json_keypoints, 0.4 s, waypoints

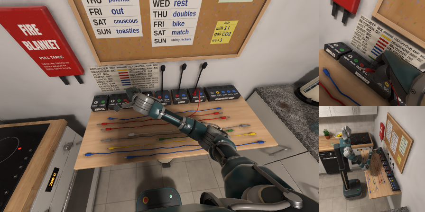R 588 106 1040, 32 27 -91, 90 22 38, 2, tips 15 35 125, 16 59 125, 7 45 63, -11 43 57, -22 41 52. Base. Head -7 52. Camera 129 -11 1546, 62 -7 -78, -12 -99 0
{"arm": {"points": [549.7, 73.7, 1149.1, 578.0, 103.2, 1035.7, 598.1, 108.3, 1044.3], "thumb": [14.7, 34.6, 124.6], "index": [15.8, 58.7, 125.1], "middle": [6.8, 45.2, 63.5], "ring": [-10.5, 42.8, 56.7], "little": [-22.0, 41.4, 52.0]}, "base": [0.0, 0.0, 0.000], "head": [-0.121, 0.900]}

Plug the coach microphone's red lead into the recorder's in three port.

{"arm": {"points": [548.9, 83.5, 1151.3, 586.6, 89.6, 1037.1, 602.7, 98.7, 1044.6], "thumb": [15.7, 44.2, 122.3], "index": [16.7, 51.0, 123.1], "middle": [6.8, 45.2, 63.3], "ring": [-10.2, 42.6, 56.8], "little": [-21.2, 41.3, 52.3]}, "base": [0.0, -0.5, 0.000]}
